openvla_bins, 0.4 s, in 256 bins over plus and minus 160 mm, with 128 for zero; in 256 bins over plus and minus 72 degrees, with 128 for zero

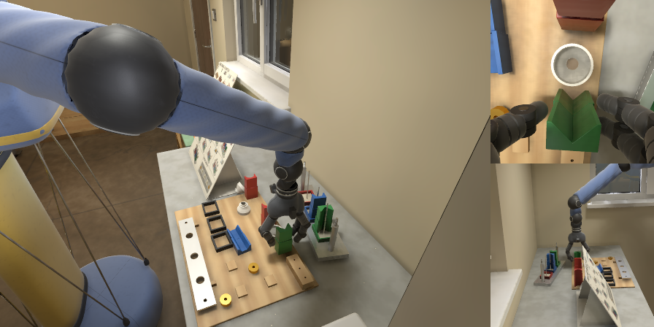R 120 231 853, 3 84 54, 94 -21 27, 57, tips 0 -41 176, 15 39 178, -15 39 178. Base. Camera 1471, -4 -84 -54

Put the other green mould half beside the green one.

128 130 129 128 128 128 86 128 131 128 128 125 128 128 124 128 128 128 128
